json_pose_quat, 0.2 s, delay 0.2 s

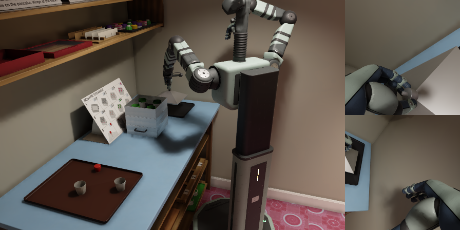R 402 -204 517, -1 0 -100, 100 0 -1, 81, tips 13 -10 103, 18 89 104, 3 90 105, -11 90 102. L 646 118 175, 1 0 -100, -94 34 -1, 16, tips 13 -26 104, 20 -56 105, 5 -54 105, -9 -35 47. Base. Camera -1128 940 863, 82 -39 -42, -44 -90 -3
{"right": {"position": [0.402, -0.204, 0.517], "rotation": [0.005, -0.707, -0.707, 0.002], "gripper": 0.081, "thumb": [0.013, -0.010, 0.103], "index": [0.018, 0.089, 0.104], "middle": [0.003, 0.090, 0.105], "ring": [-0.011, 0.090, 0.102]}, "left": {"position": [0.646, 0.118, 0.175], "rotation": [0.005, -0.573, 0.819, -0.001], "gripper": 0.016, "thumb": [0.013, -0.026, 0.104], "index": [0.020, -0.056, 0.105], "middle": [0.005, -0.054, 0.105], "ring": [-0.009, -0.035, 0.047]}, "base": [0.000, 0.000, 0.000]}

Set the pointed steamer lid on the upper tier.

{"left": {"position": [0.633, 0.170, 0.238], "rotation": [0.005, -0.573, 0.819, 0.000], "gripper": 0.001, "thumb": [0.014, -0.036, 0.102], "index": [0.019, -0.052, 0.104], "middle": [0.005, -0.049, 0.103], "ring": [-0.009, -0.035, 0.048]}}
